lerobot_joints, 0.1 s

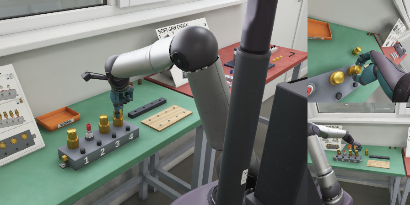R joints -65 24 -53 100 -12 41 56, 544 117 97, -2 0 -100, 87 -50 -1, 32, tips 15 23 125, 24 70 125, 6 70 125, -10 40 63, -22 40 56. Torso joints 469. Base. Camera -397 541 644, 77 -47 -44, -51 -86 2
{"j1.pos": -64.6, "j2.pos": 23.8, "j3.pos": -52.7, "j4.pos": 99.8, "j5.pos": -12.3, "j6.pos": 40.9, "j7.pos": 56.0, "grip.pos": 33, "thumb_x.pos": 15.3, "thumb_y.pos": 23.2, "thumb_z.pos": 124.6, "index_x.pos": 23.5, "index_y.pos": 69.8, "index_z.pos": 125.4, "middle_x.pos": 6.1, "middle_y.pos": 70.2, "middle_z.pos": 125.0, "ring_x.pos": -10.0, "ring_y.pos": 40.3, "ring_z.pos": 63.0, "little_x.pos": -21.6, "little_y.pos": 39.7, "little_z.pos": 56.1, "t1.pos": 468.8, "forward.pos": 0.0, "left.pos": 0.0, "turn_left.pos": 0.0}

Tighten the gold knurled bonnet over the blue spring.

{"j1.pos": -48.1, "j2.pos": 14.8, "j3.pos": -37.0, "j4.pos": 105.1, "j5.pos": -3.8, "j6.pos": 27.9, "j7.pos": 21.3, "grip.pos": 33, "thumb_x.pos": 14.5, "thumb_y.pos": 22.7, "thumb_z.pos": 124.4, "index_x.pos": 23.5, "index_y.pos": 69.9, "index_z.pos": 125.4, "middle_x.pos": 6.1, "middle_y.pos": 70.3, "middle_z.pos": 124.9, "ring_x.pos": -10.0, "ring_y.pos": 40.3, "ring_z.pos": 65.0, "little_x.pos": -21.5, "little_y.pos": 39.5, "little_z.pos": 58.0, "t1.pos": 468.8, "forward.pos": 0.1, "left.pos": -0.1, "turn_left.pos": 0.0}
